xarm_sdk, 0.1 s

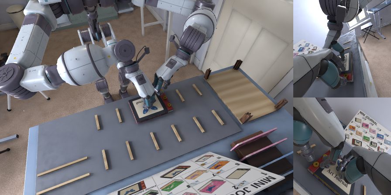R 729 60 848, 0 0 -100, 100 10 0, 0, tips 21 49 152, 33 69 154, 8 68 153. L 702 159 868, 3 -10 -99, -34 93 -10, 21, tips 22 -37 153, 33 -79 155, 9 -79 154. Base. Camera 1129 -100 1449, -56 23 -80, 41 91 -3
right.set_servo_cartesian([728.7, 59.8, 847.9, 179.8, -0.2, 95.6])
right.set_gripper_position(0)
right.move_thumb(21.3, 48.9, 151.9)
right.move_index(33.4, 69.0, 153.9)
right.move_middle(8.4, 67.5, 153.2)
left.set_servo_cartesian([701.5, 158.5, 867.7, -174.0, -0.2, -160.0])
left.set_gripper_position(153)
left.move_thumb(21.6, -37.3, 153.4)
left.move_index(33.3, -79.1, 154.9)
left.move_middle(9.2, -79.1, 154.3)
base.move(0.0, 0.0, 0.0)

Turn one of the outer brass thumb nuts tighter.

right.set_servo_cartesian([728.8, 58.9, 833.9, 180.3, 0.3, 95.6])
right.move_thumb(22.3, 51.2, 151.4)
right.move_index(33.2, 68.2, 153.7)
right.move_middle(8.4, 68.0, 153.2)
left.set_servo_cartesian([702.8, 159.7, 863.7, -173.4, 0.1, -152.0])
left.set_gripper_position(151)
left.move_thumb(21.7, -36.8, 152.9)
left.move_index(33.2, -79.1, 154.9)
left.move_middle(9.2, -79.2, 154.2)
